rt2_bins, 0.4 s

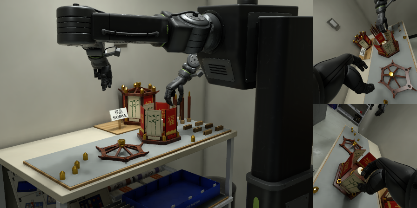R 502 -84 166, -2 1 -100, 30 95 0, 20, tips 12 23 104, 19 55 105, 6 56 105, -8 34 55, -18 33 50. L 450 275 284, 0 0 -100, -76 65 0, 43, tips 12 -11 104, 20 -67 105, 6 -67 105, -8 -34 55, -18 -33 50. Base. Camera -704 883 507, 79 -57 -22, -58 -81 0

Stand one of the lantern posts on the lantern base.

0 128 128 144 128 128 128 192 128 128 128 128 128 128 128 128 128 128 128 128 128 128 128 128 128 128 128 128 128 118 128 128 128 128 128 128 128 128 128 128 128 128 128 128 128 128 128 128
